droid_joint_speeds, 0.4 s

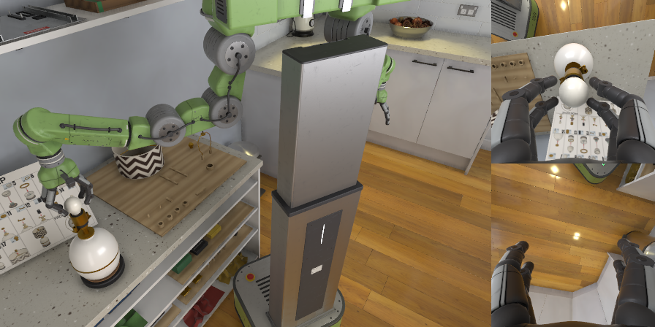R joints 66 6 5 103 62 -150 -49, 232 -542 939, 0 0 -100, 71 71 0, 126, tips 18 -74 147, 18 74 147, -18 74 147, -18 -74 147. L joints 90 12 61 39 122 145 -37, 77 701 1074, 0 0 -100, -36 93 0, 46, tips 18 31 146, 18 -31 146, -18 -31 146, -18 30 146. Torso joints 841. Base. Camera -762 535 1734, 72 -32 -61, -42 -90 -3

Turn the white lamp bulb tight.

[0.00, 0.01, -0.02, 0.00, -0.04, 0.05, -0.04, 0.00, 0.000, 0.000, 0.000, 0.000, 0.000, 0.000, 0.000, 0.000, 0.000, 0.000, 0.000, 0.000, 0.00, 0.08, -0.29, 0.29, -0.18, 0.21, 1.91, 0.64, 0.000, 0.000, 0.000, 0.000, 0.000, 0.000, 0.000, 0.000, 0.000, 0.000, 0.000, 0.000, 0.007, 0.000, 0.000, 0.000]
